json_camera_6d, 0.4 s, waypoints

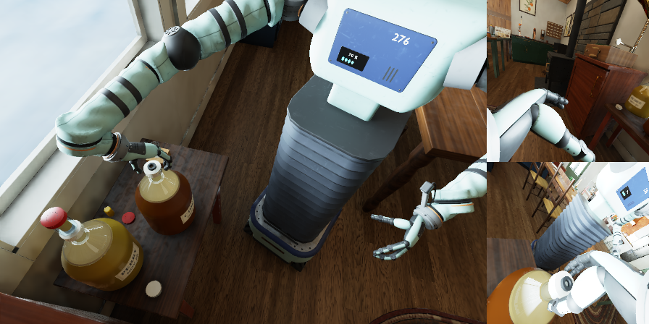R -238 14 668, -5 57 82, 95 -23 22, 53, tips 13 6 105, 18 72 106, 4 72 106. L 348 191 668, -85 12 50, 20 -81 55, 81, tips 13 10 103, 18 -89 104, 3 -89 105. Base. Camera 1485, 5 -57 -82
{"right": {"position": [-0.238, 0.014, 0.668], "rotation": [-0.309, -0.788, 0.533, 0.950, -0.227, 0.215], "gripper": 0.053, "thumb": [0.013, 0.006, 0.105], "index": [0.018, 0.072, 0.106], "middle": [0.004, 0.072, 0.106]}, "left": {"position": [0.348, 0.191, 0.668], "rotation": [-0.477, -0.569, -0.670, 0.204, -0.813, 0.545], "gripper": 0.081, "thumb": [0.013, 0.010, 0.103], "index": [0.018, -0.089, 0.104], "middle": [0.003, -0.089, 0.105]}, "base": [0.000, 0.000, 0.000]}

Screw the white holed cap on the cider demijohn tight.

{"right": {"position": [-0.238, 0.014, 0.668], "rotation": [-0.308, -0.788, 0.533, 0.950, -0.226, 0.215], "gripper": 0.024, "thumb": [0.013, 0.025, 0.103], "index": [0.017, 0.056, 0.104], "middle": [0.004, 0.058, 0.105]}, "left": {"position": [0.348, 0.191, 0.668], "rotation": [-0.478, -0.569, -0.670, 0.204, -0.813, 0.545], "gripper": 0.081, "thumb": [0.013, 0.010, 0.103], "index": [0.018, -0.089, 0.104], "middle": [0.003, -0.089, 0.105]}, "base": [0.000, 0.000, 0.000]}
